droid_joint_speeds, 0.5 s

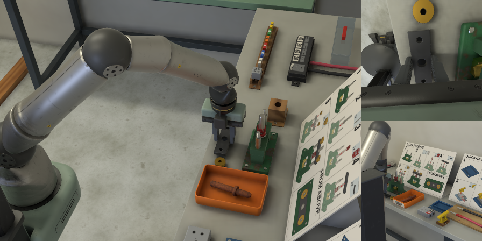R joints 79 42 31 98 -28 48 -35, 340 -449 21, 0 0 -100, 0 -100 0, 34. Torso joints 512. Base. Camera -672 -725 1132, 66 26 -70, 29 -95 -8

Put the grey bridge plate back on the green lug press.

[0.13, -0.23, 0.17, -0.26, 0.17, 0.48, -0.19, 0.79, 0.000, 0.000, 0.000, 0.000]
